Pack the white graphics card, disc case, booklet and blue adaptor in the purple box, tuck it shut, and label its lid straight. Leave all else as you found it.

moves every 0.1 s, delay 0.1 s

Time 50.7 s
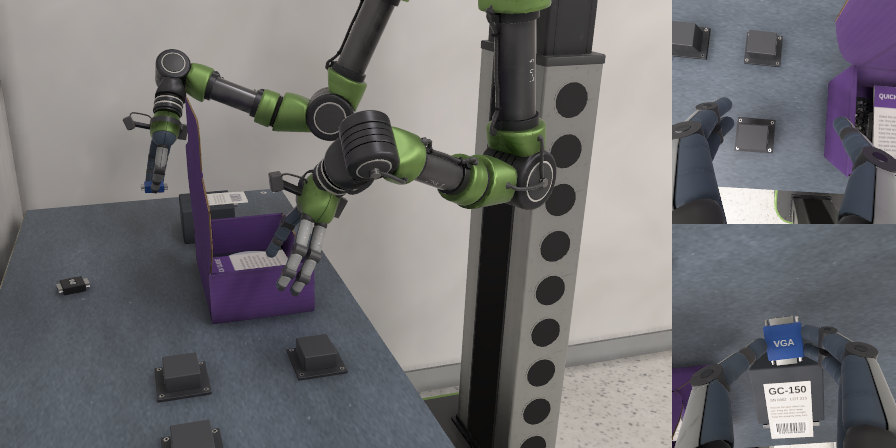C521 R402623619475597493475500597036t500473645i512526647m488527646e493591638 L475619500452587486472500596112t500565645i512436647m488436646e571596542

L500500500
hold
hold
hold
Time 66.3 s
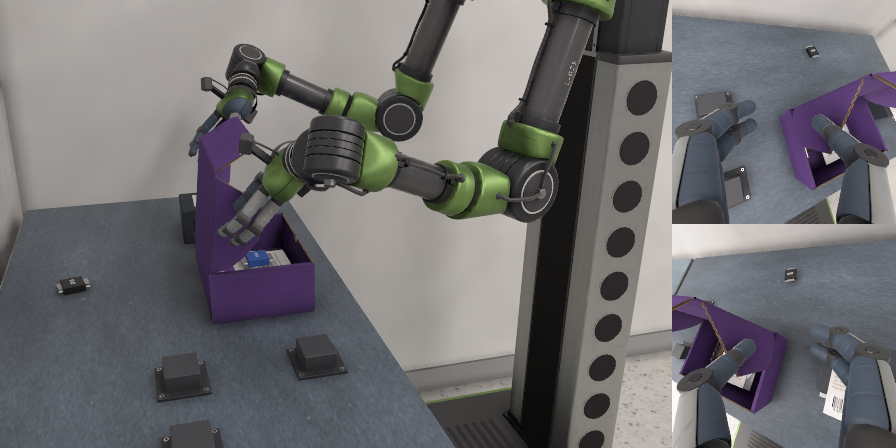C521 R431602600457573446446527580062t500459645i512538647m488538647e528592643 L458602505435572523503472596062t500541646i512462646m488462646e564593519

R488496491502520461500t500502500 L485496501518479465500
R490495486502520461500 L484495506518479465500
R493495480501520461500 L484495513519479465500
R497495475502521461500 L485495519519480466500
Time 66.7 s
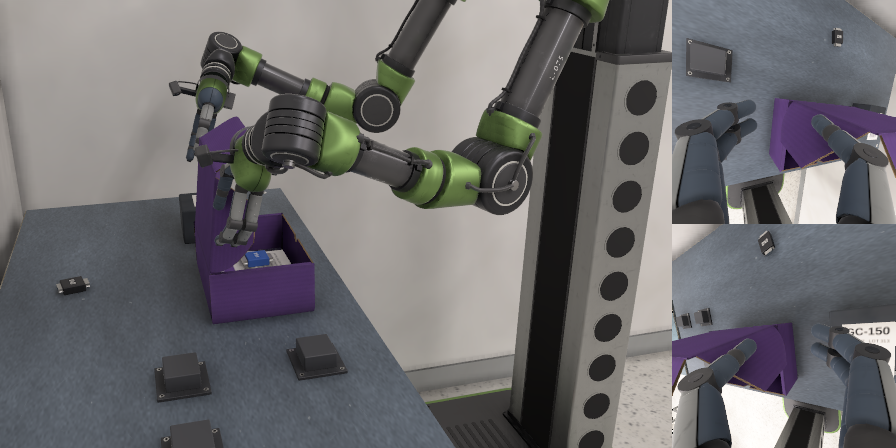C521 R427602599482588455482541589060t500460645i512538647m488538647e516587641 L454602504461588528468459585061t500540646i512462646m488462646e552587514

R505496468502521461500 L488496530519480466500
R512496463502519463500 L491496538518481468500
R517498461501514473500 L494497542513486477500
R519498463 L497498542
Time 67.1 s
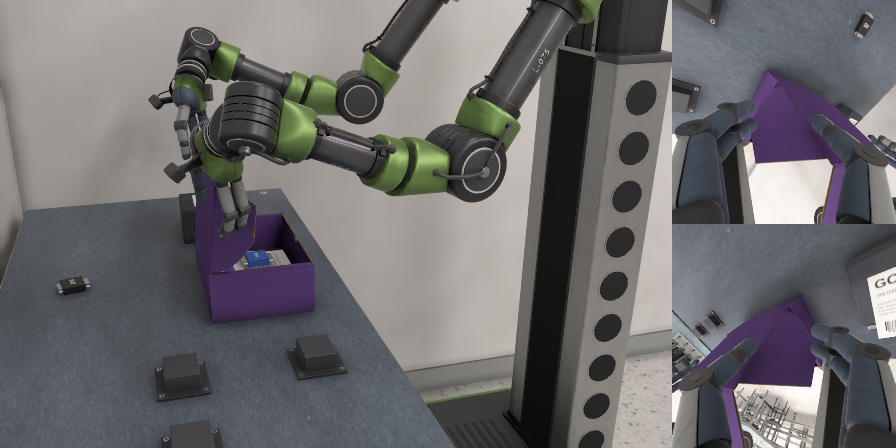C521 R427601589512590459521538590060t500461645i512538647m488538647e507582637 L449601512488590542435461565061t500540646i512462646m488462646e543582513

R521500467 L501500539
R523501472499501501500 L505502536500499501500
R525505482498500507500 L512505528498500507500
R527508493496500511500 L519508520497500511500
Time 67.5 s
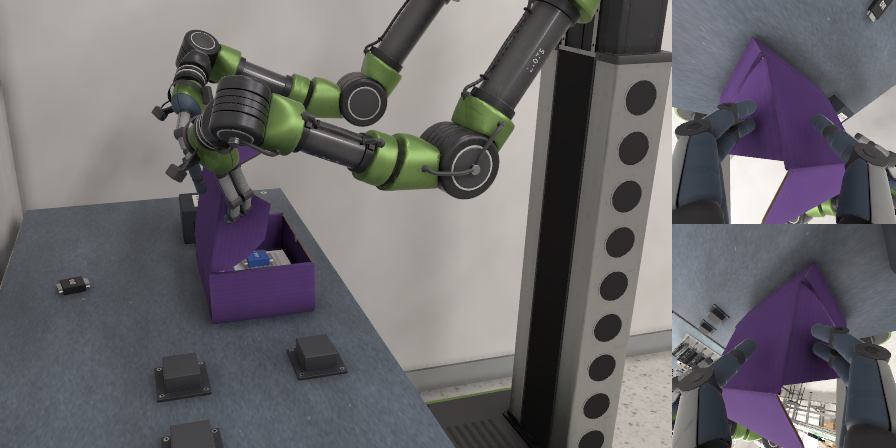C521 R434601578521588458532535588061t500461645i512538647m488540647e509583633 L449601525495588547427465558062t500540646i512462646m488460647e542583518

R528511502495500514500m500496500 L525511513496500515500m500503500
R528513506495500516500m500495500 L527513510496500516500m500504500
R527516507495500516500m500494500 L527516508496500516500m500505500
R525518507495500516500m500494500 L525518507496500516500m500505500
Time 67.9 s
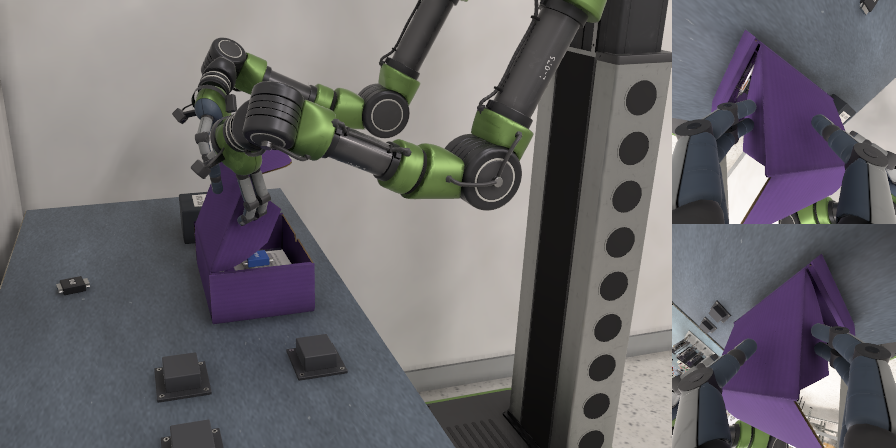C521 R442604577509588454526542587062t500461645i512538647m488541647e522590634 L455604531483589543432458560063t500540646i512462646m488459646e554590523

R523520506495500516500m500495500 L524520506496500516500t500499499i500501500m500502500
R522522506495500517500 L522522506496500517500t500495499i500503500m500503500
R520523505495501517500t500500501m500496500 L520523506496500517500t500493499i500505500m500504500
R518524505496501516500 L518523506496499516500
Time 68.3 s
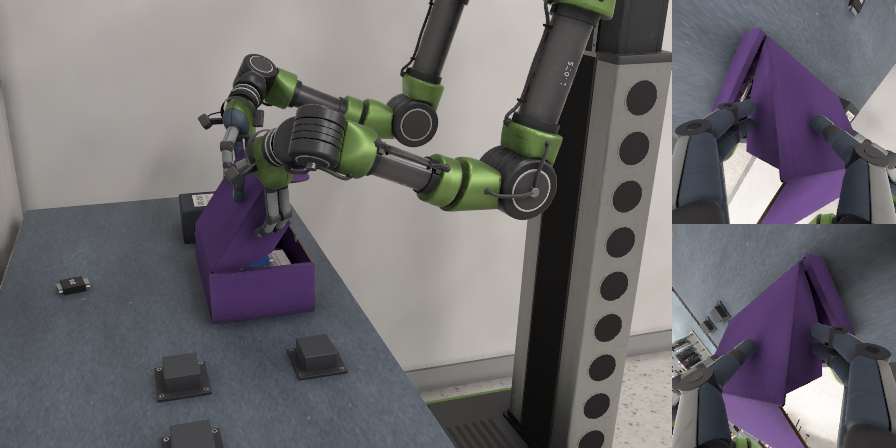C521 R449611579490585449516552584060t500461645i512538647m488538647e542596638 L463611533465585538442448563060t500539645i512463646m488461646e573596529

R513517504497501511500 L513517504497499511500t500496500
R507510502 Lt500498500
R503503501499500503500t500501500 L503504501499500502500t500499500
Rm500496499 Li500499500m500503500
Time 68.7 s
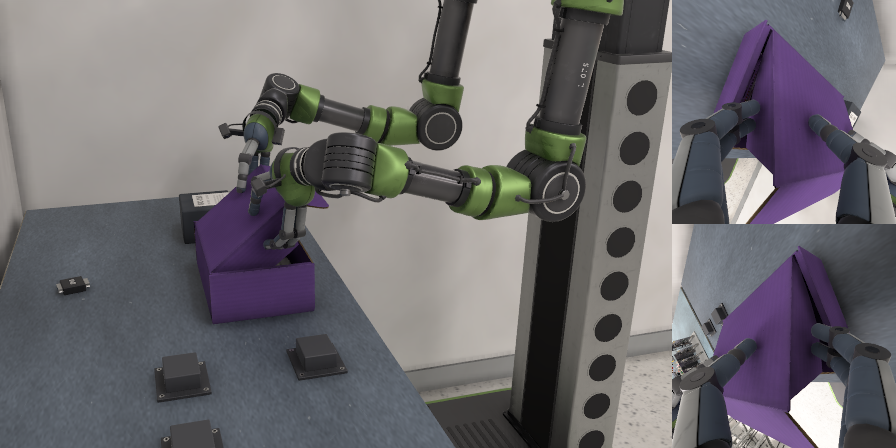C521 R453616580480582446510556582061t500460646i512538647m488538647e549597640 L466616534455582535448443564056t500537645i512466646m488461647e580597532

Rt500501499 Lt500499500m500502500
Rm500497499 Lt500500501
R500499501503500500500t500501499 L503494497498500501500i500499500
R498498505510500501500 L508484492494501502500
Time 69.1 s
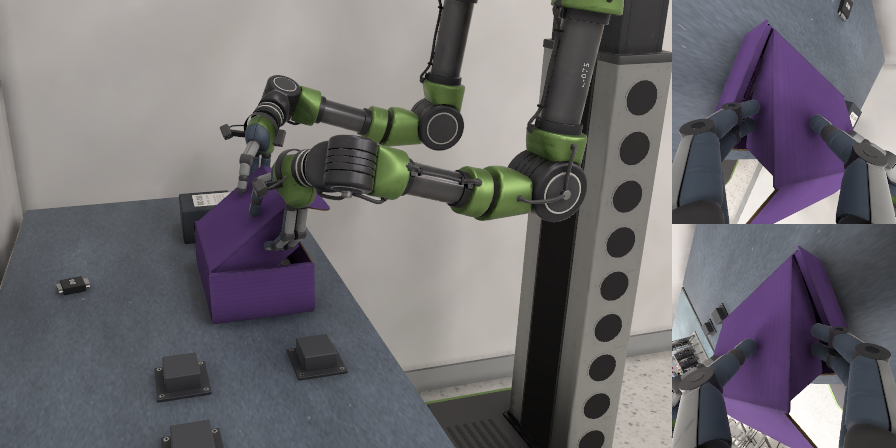C521 R453616580479582446510557582060t500460645i512538647m488537646e550597640 L466616534454582535448443564057t500537645i512466646m488461647e580597532

R497494506520499503500t500502500 L513473492489502503500t500499500i500499500
R497491505531499505500 L518467500483503505500
R498488503539499506500 L520465509479504506500t500502499i500497500m500501500
R498487502543500506500t500505500m500500501 L521466516477504507500
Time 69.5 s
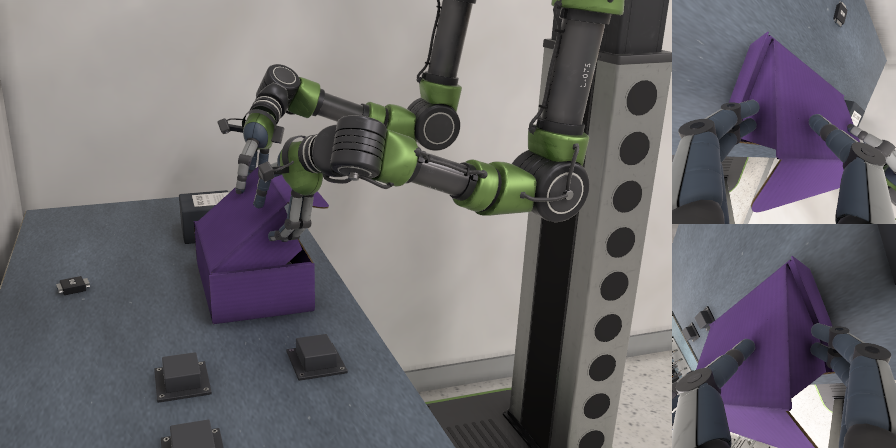C521 R452615581478589461507541591062t500459645i512538647m488536646e547597639 L469610532452583528451449571056t500537646i512465646m488462647e582597533

R499487502539500506500m500502501 L523471521476505507500
R499489502532501505500 L525480529474505507500t500501500
R500492502522501504500t500504500m500502500 L528491537473505508500
L531501544473505508500
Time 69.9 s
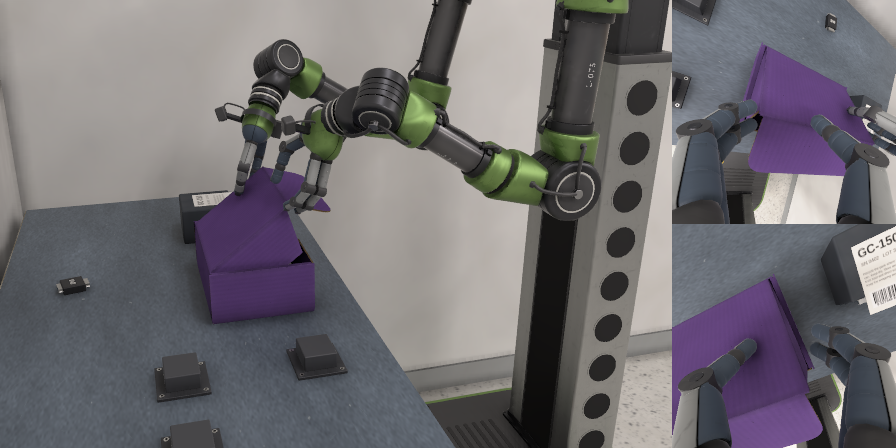C521 R451612583471596502506500600060t500461645i512538647m488537647e539595632 L476600538447584507458467585060t500539645i512463646m488462647e589598535

L529510543476505508500
R501499501 L523517536480504506500
L513521524486503504500
L503523512
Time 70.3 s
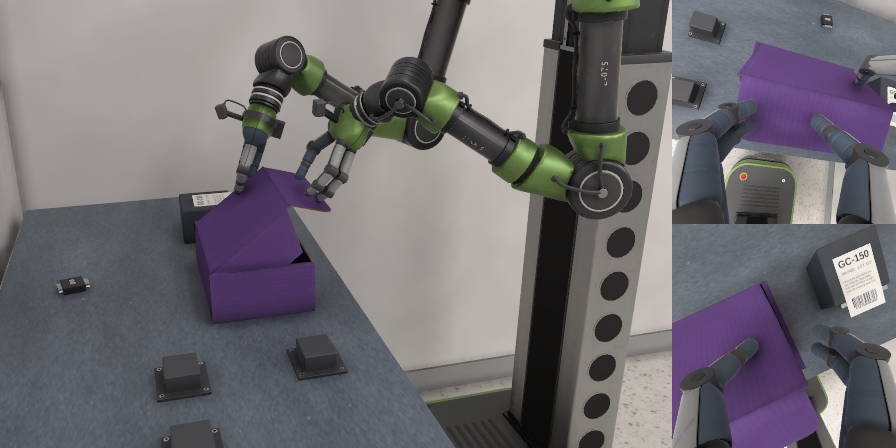C521 R451610583469594512507489599059t500462645i512538647m488538647e538594630 L485602551440579487465489593060t500539645i512463646m488461647e602597535

Rt500501501 L496523503
L492523499
Rt500500501 L490522498
Rt500499500 L487520497
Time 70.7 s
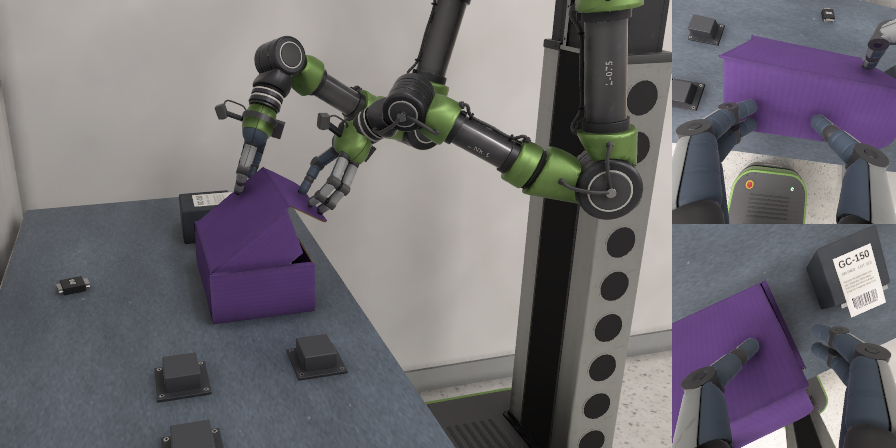C521 R451611583469594512506489599058t500463646i512538647m488538647e538594630 L485610553439577482466495594060t500539645i512463646m488461647e605597533

R502501501 L486518496m500501500
R503503501t500498499 L488518497
R504505501 L493518498
R506507501 L498518499
